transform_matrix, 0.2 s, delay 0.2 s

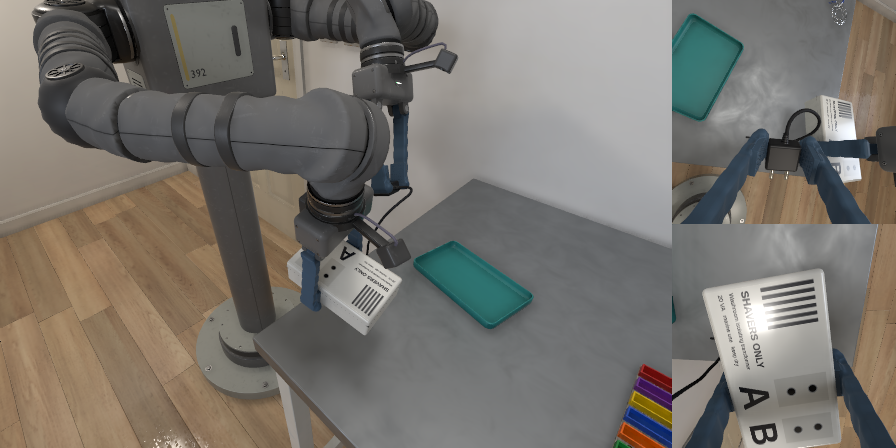R 645 -136 138, -21 14 -97, 15 -97 -18, 89. L 636 -6 244, 38 -24 -89, 9 -95 30, 34. Camera 934 -385 511, -60 54 -59, 68 74 -2
right matrix: 0.966 0.148 -0.213 0.645 0.180 -0.973 0.142 -0.136 -0.187 -0.176 -0.967 0.138; gripper: 0.089
left matrix: 0.921 0.094 0.377 0.636 0.195 -0.951 -0.241 -0.006 0.336 0.296 -0.894 0.244; gripper: 0.034

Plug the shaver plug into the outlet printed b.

right matrix: 0.955 -0.176 -0.239 0.640 -0.124 -0.969 0.215 -0.137 -0.269 -0.176 -0.947 0.166; gripper: 0.079
left matrix: 0.835 -0.255 0.488 0.613 -0.052 -0.919 -0.391 -0.042 0.548 0.301 -0.780 0.286; gripper: 0.024
